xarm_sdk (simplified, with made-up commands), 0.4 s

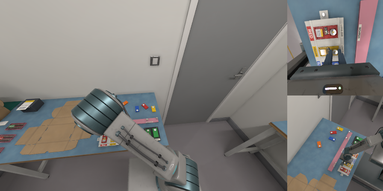R 354 356 32, 0 0 -100, 100 5 0, 17. Base. Camera 6 146 734, 73 -4 -68, -5 -100 0
arm.set_servo_cartesian([354.0, 355.8, 32.1, -179.8, -0.2, 92.7])
arm.set_gripper_position(132)
base.move(0.0, 0.0, 0.0)

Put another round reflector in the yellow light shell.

arm.set_servo_cartesian([353.8, 355.1, 29.2, -179.8, -0.2, 92.7])
arm.set_gripper_position(117)
